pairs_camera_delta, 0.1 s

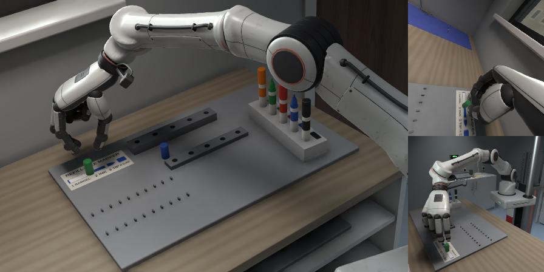R -266 17 1367, 4 83 56, -100 6 -2, 27, tips 21 42 176, 34 91 178, 9 91 178, -14 57 94, -31 55 85. Base. Camera 858, -9 -82 -56

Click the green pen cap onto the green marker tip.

position x=-6 y=+16 z=+10 rotation rx=+0.3 ry=-0.4 rz=+0.8 grip=+1 thumb thumb_x=+0 thumb_y=+1 thumb_z=+0 index index_x=+0 index_y=+0 index_z=+0 middle middle_x=+0 middle_y=+0 middle_z=+0 ring ring_x=+0 ring_y=+1 ring_z=-1 little little_x=+1 little_y=+0 little_z=-1 | base forward=+0 left=+0 turn_left=+0.0
